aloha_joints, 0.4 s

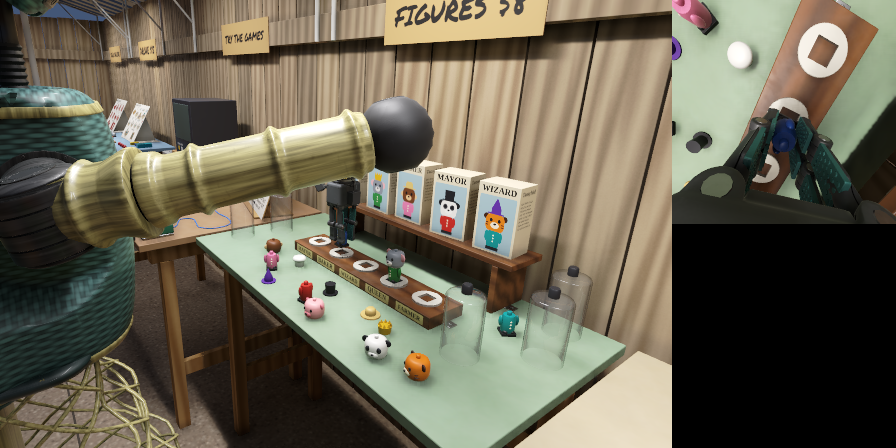R joints 105 27 72 101 102 78 -33, 727 2 92, -1 0 -100, 97 22 -1, 26. Torso joints 541. Base. Camera 94 -955 505, 51 80 -32, 85 -53 2
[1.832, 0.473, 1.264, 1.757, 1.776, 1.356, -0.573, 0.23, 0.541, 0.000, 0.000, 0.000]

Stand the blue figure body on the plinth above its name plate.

[1.823, 0.466, 1.260, 1.750, 1.763, 1.342, -0.579, 0.15, 0.542, 0.000, 0.000, 0.000]
